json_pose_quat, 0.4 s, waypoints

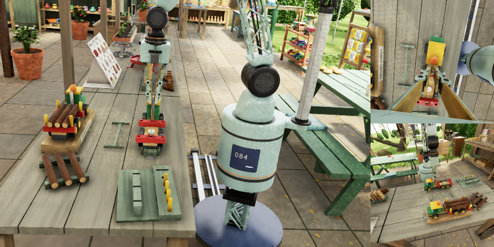R 212 -421 169, 0 0 -100, -37 93 0, 12. Base. Camera 1509 122 667, -88 -26 -40, -32 95 7
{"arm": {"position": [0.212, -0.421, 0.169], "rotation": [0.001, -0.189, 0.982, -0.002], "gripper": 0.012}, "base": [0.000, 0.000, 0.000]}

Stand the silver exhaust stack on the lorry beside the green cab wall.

{"arm": {"position": [0.213, -0.421, 0.148], "gripper": 0.000}}
